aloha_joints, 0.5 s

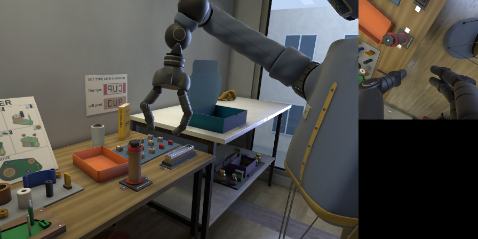R joints 121 23 -97 122 -70 20 13, 589 66 234, 8 17 -98, -100 0 -8, 55, tips 0 -40 176, 15 38 178, -15 38 178. Torso joints 477. Camera 460 765 438, 12 -96 -25, -99 -13 5
[2.103, 0.405, -1.692, 2.137, -1.218, 0.343, 0.230, 0.36, 0.000, -0.040, 0.176, 0.015, 0.038, 0.178, -0.015, 0.038, 0.178, 0.477]

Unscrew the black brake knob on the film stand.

[2.135, 0.394, -1.762, 2.105, -1.210, 0.386, 0.328, 0.37, 0.000, -0.040, 0.176, 0.015, 0.039, 0.178, -0.015, 0.039, 0.178, 0.478]
